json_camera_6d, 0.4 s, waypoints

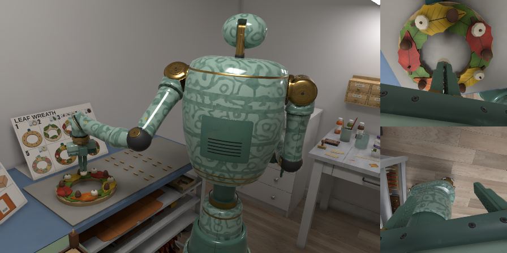R 424 248 1595, -6 94 33, 97 14 -22, 110. L -456 178 1274, -5 94 34, 88 -12 46, 4. Base. Camera 1530, 6 -94 -33
{"right": {"position": [0.424, 0.248, 1.595], "rotation": [0.254, -0.309, 0.916, 0.965, 0.138, -0.222], "gripper": 0.110}, "left": {"position": [-0.456, 0.178, 1.274], "rotation": [-0.474, -0.318, 0.821, 0.879, -0.121, 0.461], "gripper": 0.004}, "base": [0.000, 0.000, 0.000]}

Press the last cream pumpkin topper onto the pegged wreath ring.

{"right": {"position": [0.424, 0.248, 1.595], "rotation": [0.255, -0.309, 0.916, 0.965, 0.137, -0.222], "gripper": 0.110}, "left": {"position": [-0.500, 0.214, 1.205], "rotation": [-0.474, -0.316, 0.822, 0.879, -0.114, 0.464], "gripper": 0.001}, "base": [0.000, 0.000, 0.000]}
